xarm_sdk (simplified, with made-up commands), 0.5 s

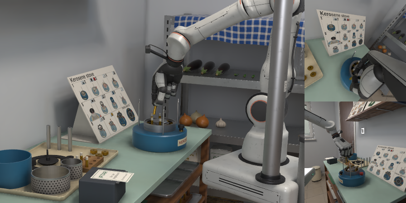R 507 71 179, -2 25 -97, 80 -57 -16, 0, tips 25 53 154, 26 78 156, 9 64 89, -15 61 80, -31 59 72. Base. Camera -789 1433 607, 68 -70 -21, -72 -70 2
arm.set_servo_cartesian([506.5, 71.1, 178.9, -170.4, -10.7, 52.6])
arm.set_gripper_position(0)
arm.move_thumb(24.7, 52.8, 154.2)
arm.move_index(26.3, 78.0, 156.2)
arm.move_middle(9.3, 64.2, 89.0)
arm.move_ring(-14.7, 61.0, 79.5)
arm.move_little(-31.3, 59.2, 72.2)
base.move(0.0, 0.0, 0.0)

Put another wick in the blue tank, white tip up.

arm.set_servo_cartesian([506.2, -12.6, 152.7, -167.5, -12.4, 46.7])
arm.set_gripper_position(1)
arm.move_thumb(25.7, 59.5, 151.8)
arm.move_index(27.3, 72.4, 153.6)
arm.move_middle(9.3, 64.2, 88.9)
arm.move_ring(-15.1, 61.5, 79.1)
arm.move_little(-30.6, 59.1, 72.3)
base.move(0.1, -0.1, 0.0)
